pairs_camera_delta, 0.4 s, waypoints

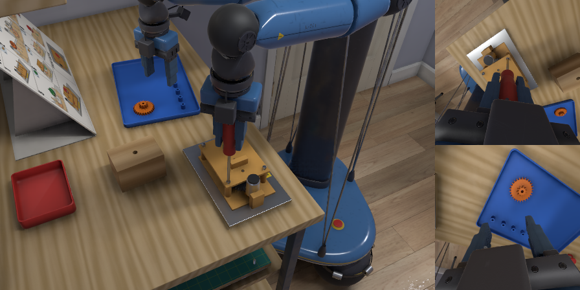R -141 -173 1027, 0 70 72, -84 -39 38, 60. L 23 -10 766, 0 70 71, -96 -20 19, 27. Base. Camera 723, 0 -70 -72

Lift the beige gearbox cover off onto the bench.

R: position x=+0 y=+0 z=+1 rotation rx=-0.2 ry=-0.4 rz=-0.1 | L: position x=-1 y=+2 z=+1 rotation rx=+0.5 ry=-36.7 rz=-37.4 grip=-26 | base forward=+0 left=+0 turn_left=+0.0
